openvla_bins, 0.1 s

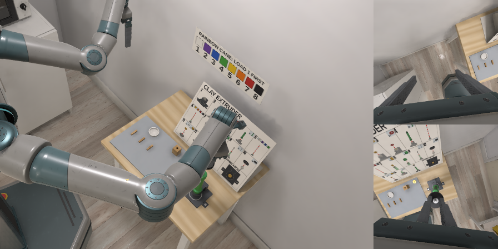R 78 132 1309, -13 57 81, 24 81 -53, 25. L -300 -409 1625, -14 57 81, 51 74 -43, 128. Base. Camera 1434, 13 -57 -81

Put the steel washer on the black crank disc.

129 122 122 128 127 127 72 128 128 128 128 128 128 255 128 128 128
